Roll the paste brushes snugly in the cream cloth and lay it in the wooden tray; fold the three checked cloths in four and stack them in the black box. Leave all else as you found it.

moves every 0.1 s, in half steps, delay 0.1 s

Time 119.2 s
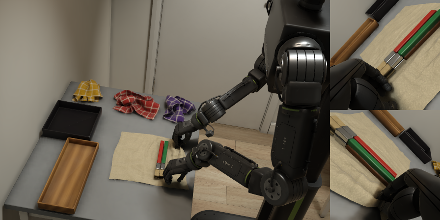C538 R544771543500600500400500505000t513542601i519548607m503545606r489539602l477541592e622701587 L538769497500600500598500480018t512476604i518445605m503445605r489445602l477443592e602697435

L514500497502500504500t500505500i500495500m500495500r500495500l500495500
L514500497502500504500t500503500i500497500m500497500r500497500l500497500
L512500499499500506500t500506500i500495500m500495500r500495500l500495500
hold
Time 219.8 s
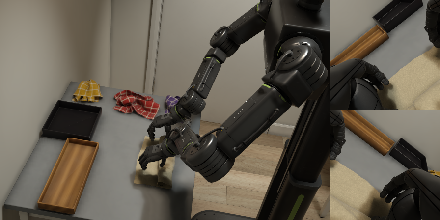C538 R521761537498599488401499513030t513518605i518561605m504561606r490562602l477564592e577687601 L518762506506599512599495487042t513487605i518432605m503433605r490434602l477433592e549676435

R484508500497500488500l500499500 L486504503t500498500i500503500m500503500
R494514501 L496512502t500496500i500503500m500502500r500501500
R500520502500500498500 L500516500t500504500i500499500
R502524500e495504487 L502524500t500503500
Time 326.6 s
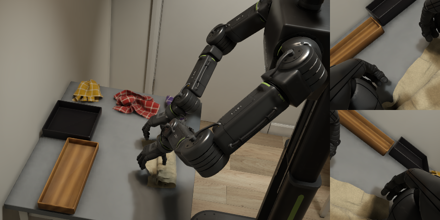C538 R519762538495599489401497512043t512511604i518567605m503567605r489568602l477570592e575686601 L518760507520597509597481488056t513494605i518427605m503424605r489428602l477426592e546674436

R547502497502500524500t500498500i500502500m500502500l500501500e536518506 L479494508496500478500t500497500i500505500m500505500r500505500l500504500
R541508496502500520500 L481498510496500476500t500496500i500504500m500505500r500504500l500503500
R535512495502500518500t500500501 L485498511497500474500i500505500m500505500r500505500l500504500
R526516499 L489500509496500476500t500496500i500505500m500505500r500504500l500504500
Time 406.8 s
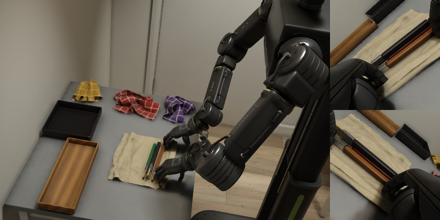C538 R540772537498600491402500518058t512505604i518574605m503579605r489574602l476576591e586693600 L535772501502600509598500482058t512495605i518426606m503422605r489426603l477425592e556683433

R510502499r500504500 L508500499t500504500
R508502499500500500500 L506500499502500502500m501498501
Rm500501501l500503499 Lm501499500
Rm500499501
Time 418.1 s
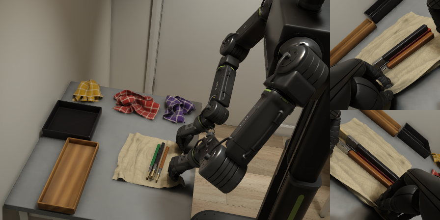C538 R546768534502600491402504518000t511542604i518543606m505540604r489538602l477540592e588693601 L541768501505600508598496482000t516459601i522450605m504456603r489457602l477456592e557682430

R485480505495502485500 L481480504497502486500
R481478504495502485500 L479478506498502484500
R480476504495502485500 L477478506498502482500
R480478504496502483500 L475478506500502482500
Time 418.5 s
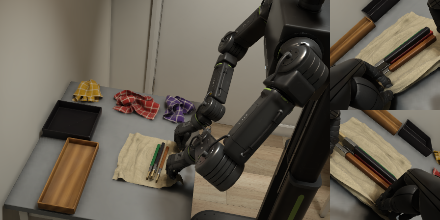C538 R545766534507599490402509519000t512542604i518544606m505541604r489538602l477540592e586692602 L539766502510599507598491482000t516459601i522450605m504456603r489457602l477456592e554679430

R478478504496502481500 L473478505498502482500e465470507
R476480504494502481500 L471478505498500482500e463468508
R471480505494500479500 L469480505496500480500
R469480505494500479500 L467480505496500480500
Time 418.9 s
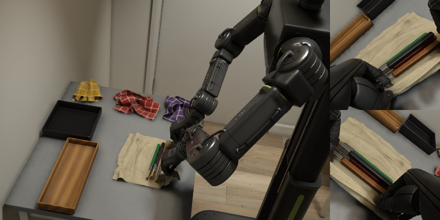C538 R541762535517598487404520520000t512543604i518544606m505541604r489538602l477540592e583690603 L535762502521597506596480481000t516459601i522450605m504456603r489457602l477456592e550675431

R467484505496500480500e462480500 L465484505496500480500
R469488505496500480500 L465488505496500480500
R467494505496500480500 L465494505494500477500
R467496505496500478500 L463498504494500477500
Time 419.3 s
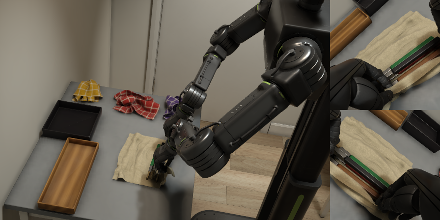C538 R536760536528595484407531520000t512543604i518544606m505541604r489538602l477540592e578687603 L530760503532595504593469482000t516459601i522450605m504456603r489457602l477456592e544671433

R465502507496500478500 L463502504494500477500
R465504507496500478500 L463504504496500478500
R467506507494500477500 L465506505496500478500
R469506505494500479500 L467506505496500478500e476488540
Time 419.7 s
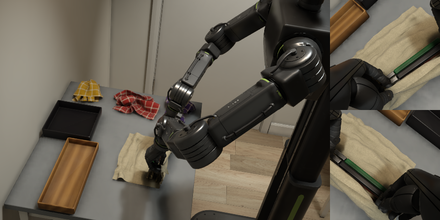C538 R531760536540590482412543519000t512543604i518544606m505541604r489538602l477540592e573685601 L524760504544590501588457483000t516459601i522450605m504456603r489457602l477456592e540668437

R473508505496500481500 L471506505496500481500
R476510504496500483500 L473508505498500484500
R478510504497500486500 L478510504497500486500
R480510504497500486500 L478510502497500486500
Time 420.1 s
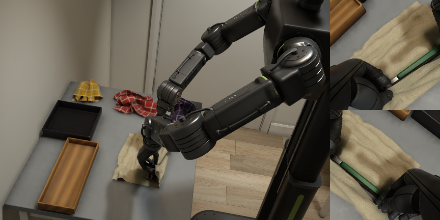C538 R527761537550584480417553518000t512543604i518544606m505541604r489538602l477540592e569684597 L519761504554584499583447483000t516459601i522450605m504456603r489457602l477456592e537667443

R481512504497500486500 L480512502497500486500
R483512504497500486500 L482512502497500486500
R483514504497500488500 L486514503497500488500
R486512503497500488500 L488512503497500488500
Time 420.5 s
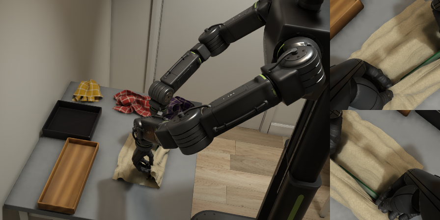C538 R523763537556580478422560517000t512543604i518544606m505541604r489538602l477540592e566683593 L516763505561579498578440484000t516459601i522450605m504456603r489457602l477456592e536668448

L494510501
R498504502
hold
hold
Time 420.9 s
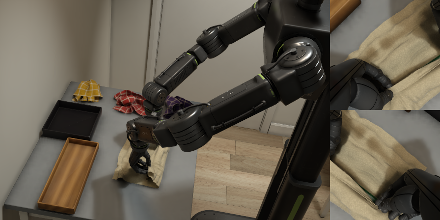C538 R521764537561576477425564516000t512543604i518544606m505541604r489538602l477540592e564683590 L514765505565576497575435485000t516459601i522450605m504456603r489457602l477456592e536670452

R502500500
hold
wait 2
R498502502498500496500 L498500500498500496500
R494504501499500492500 L496502502499498492500
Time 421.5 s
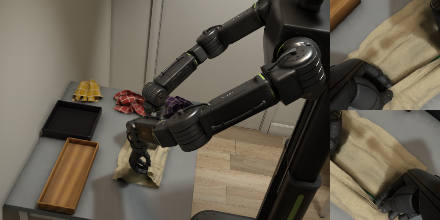C538 R521765537561576477425564516000t512543604i518544606m505541604r489538602l477540592e564683589 L514765505565576497575435485000t516459601i522450605m504456603r489457602l477456592e536670452

R490506501497500490500 L494504501497498490500
R488506501497500490500 L494504501497500488500
R486506501497500490500 L494504501497500488500
R486506501497500490500 L494504501497500488500
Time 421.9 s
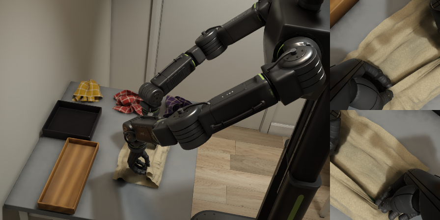C538 R520766538564573476428568515000t512543604i518544606m505541604r489538602l477540592e563683586 L513765505569573497572432486000t516459601i522450605m504456603r489457602l477456592e537671456

R488506501497500488500 L494504503497500490500
R488506501497500488500 L496504502499500490500
L498502504499500492500
R498502500498500496500
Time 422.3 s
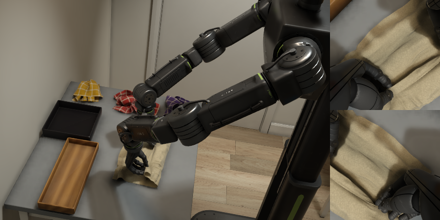C538 R518767538569568475433573514000t512543604i518544606m505541604r489538602l477540592e560682579 L512766506573568496567427487000t516459601i522450605m504456603r489457602l477456592e537673461

hold
R502498500
hold
hold
